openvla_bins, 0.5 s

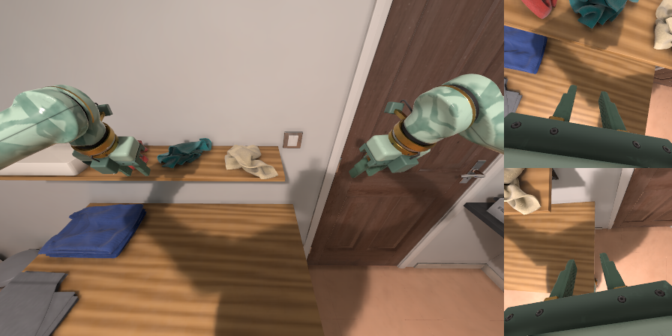R 281 9 460, -13 49 86, 98 -9 20, 39. L -300 7 473, 0 44 90, 100 -1 0, 38. Base. Head 0 35. Camera 1585, 0 -81 -58

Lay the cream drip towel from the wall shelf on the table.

128 157 149 128 128 128 91 128 156 148 128 128 128 87 128 128 128 128 128
